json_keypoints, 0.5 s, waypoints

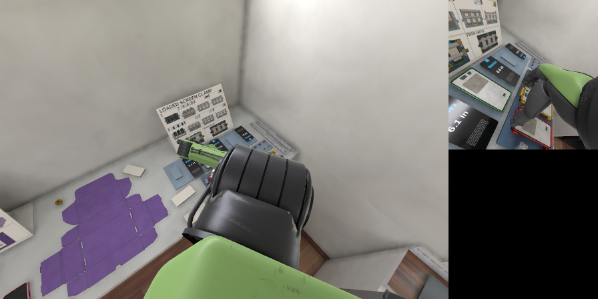R 330 -502 111, -1 -4 -100, -52 -86 3, 86, tips 15 -4 125, 24 98 125, 6 97 126, -10 40 66. Base. Head -68 53. Camera 78 -69 842, 23 -56 -79, -93 -37 0
{"arm": {"points": [330.5, -498.1, 231.4, 357.3, -456.7, 109.7, 302.4, -547.9, 113.2], "thumb": [14.6, -4.2, 124.5], "index": [24.0, 97.6, 125.4], "middle": [6.1, 97.0, 125.5], "ring": [-10.0, 40.2, 65.8]}, "base": [0.0, 0.0, 0.000], "head": [-1.191, 0.918]}

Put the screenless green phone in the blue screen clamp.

{"arm": {"points": [396.5, -567.1, 260.0, 425.2, -522.6, 140.0, 367.9, -612.1, 140.1], "thumb": [14.7, -4.1, 124.6], "index": [23.9, 96.7, 125.4], "middle": [6.0, 96.9, 125.5], "ring": [-10.0, 40.2, 65.9]}, "head": [-1.188, 0.918]}
